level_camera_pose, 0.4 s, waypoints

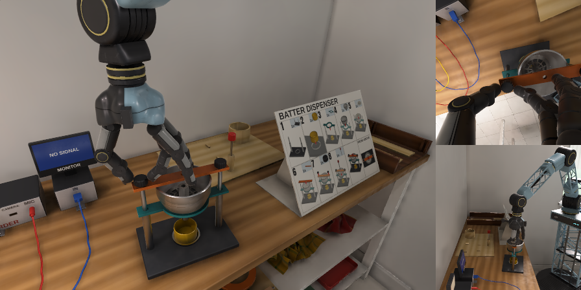R -145 292 426, 0 100 -1, 98 0 18, 24, tips 0 -27 176, 30 95 176, 0 21 178, -30 95 176. Camera 520, 1 47 88, 100 -2 0
R464573356500600499598500518024t500500500i500500500m500500500r500500500

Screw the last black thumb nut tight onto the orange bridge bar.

R464572357501600499567501575034t500497500i500515492m500507500r500514493
